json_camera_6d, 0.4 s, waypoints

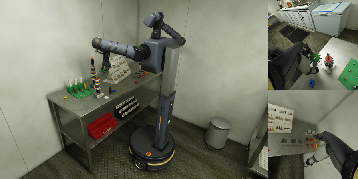R 225 -571 1844, -2 89 46, -38 -43 82, 96, tips 15 -12 123, 21 106 124, 4 106 125, -13 107 122, -28 104 102. L -304 -169 1521, -31 90 32, -39 -42 82, 20, tips 18 -22 107, 17 -70 107, 6 -45 63, -10 -43 56, -22 -42 51. Base. Camera 1613, 2 -89 -46
{"right": {"position": [0.225, -0.571, 1.844], "rotation": [-0.925, 0.160, -0.345, -0.380, -0.429, 0.819], "gripper": 0.096, "thumb": [0.015, -0.012, 0.123], "index": [0.021, 0.106, 0.124], "middle": [0.004, 0.106, 0.125], "ring": [-0.013, 0.107, 0.122], "little": [-0.028, 0.104, 0.102]}, "left": {"position": [-0.304, -0.169, 1.521], "rotation": [-0.866, -0.129, -0.483, -0.392, -0.423, 0.817], "gripper": 0.020, "thumb": [0.018, -0.022, 0.107], "index": [0.017, -0.070, 0.107], "middle": [0.006, -0.045, 0.063], "ring": [-0.010, -0.043, 0.056], "little": [-0.022, -0.042, 0.051]}, "base": [0.000, 0.000, 0.000]}

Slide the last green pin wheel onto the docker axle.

{"right": {"position": [0.224, -0.571, 1.844], "rotation": [-0.925, 0.160, -0.345, -0.380, -0.428, 0.820], "gripper": 0.096, "thumb": [0.015, -0.012, 0.123], "index": [0.021, 0.106, 0.124], "middle": [0.004, 0.106, 0.125], "ring": [-0.013, 0.107, 0.122], "little": [-0.028, 0.104, 0.102]}, "left": {"position": [-0.318, -0.181, 1.520], "rotation": [-0.865, -0.133, -0.483, -0.391, -0.425, 0.817], "gripper": 0.005, "thumb": [0.017, -0.027, 0.105], "index": [0.018, -0.065, 0.105], "middle": [0.006, -0.045, 0.063], "ring": [-0.010, -0.041, 0.056], "little": [-0.021, -0.041, 0.051]}, "base": [0.000, 0.000, 0.001]}
